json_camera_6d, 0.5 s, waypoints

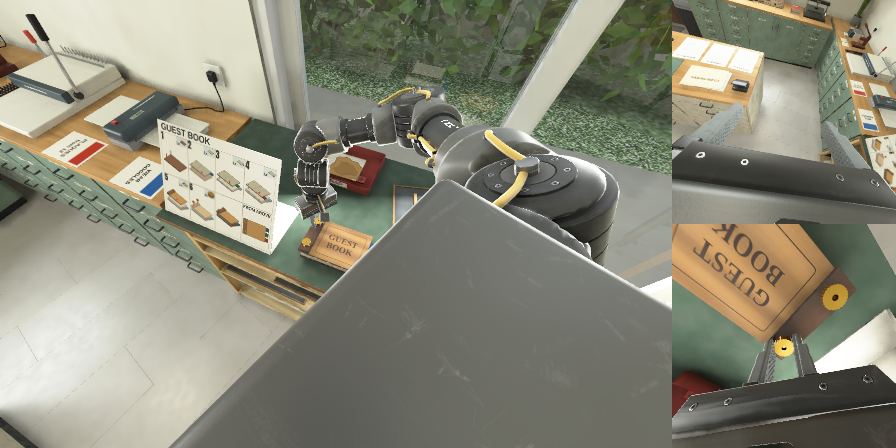R -55 -9 841, 0 56 83, -85 43 -29, 25. L -641 268 -26, -75 1 66, 44 -74 51, 110. Base. Head -46 56. Camera 755, 0 -56 -83
{"right": {"position": [-0.055, -0.009, 0.841], "rotation": [0.522, 0.707, -0.477, -0.853, 0.432, -0.294], "gripper": 0.025}, "left": {"position": [-0.641, 0.268, -0.026], "rotation": [-0.501, -0.669, -0.549, 0.436, -0.743, 0.507], "gripper": 0.110}, "base": [0.000, 0.000, 0.000], "head": [-0.806, 0.977]}

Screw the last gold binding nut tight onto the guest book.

{"right": {"position": [-0.055, -0.010, 0.840], "rotation": [0.984, 0.148, -0.100, -0.179, 0.814, -0.553], "gripper": 0.040}, "left": {"position": [-0.641, 0.268, -0.025], "rotation": [-0.501, -0.669, -0.549, 0.437, -0.743, 0.507], "gripper": 0.110}, "base": [0.000, 0.000, 0.000], "head": [-0.804, 0.976]}
